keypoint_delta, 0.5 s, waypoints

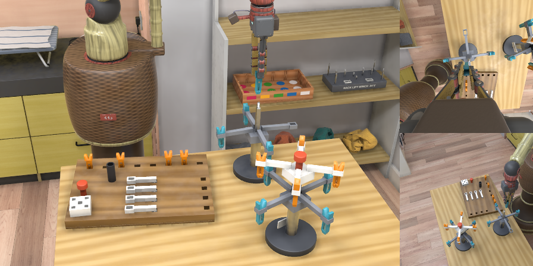R 175 701 1443, 3 100 0, 12 0 -99, 13. Camera 1059, 0 54 84, 100 0 0

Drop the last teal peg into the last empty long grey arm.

R611545508498501495499501504
